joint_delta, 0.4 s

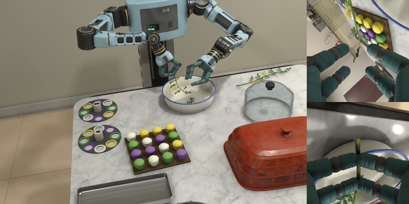R joints 94 37 -98 126 77 -62 -7, 385 2 837, 19 37 -91, -19 92 33, 0, tips 19 -6 109, 19 6 109, -19 6 109, -19 -6 109. L joints 50 41 -48 99 86 -41 -61, 592 44 925, 47 -80 -37, 37 56 -74, 22, tips 19 20 131, 19 -19 131, -19 -19 131, -19 19 131. Torso joints 571. Base. Camera 1951 -305 1786, -82 10 -57, 18 98 -9

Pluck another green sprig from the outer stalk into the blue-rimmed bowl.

R479496483490469515501501t500506496i500489490m500490493r500511491 L489474488468493517474499t500501500i500501500m500500500r500500500
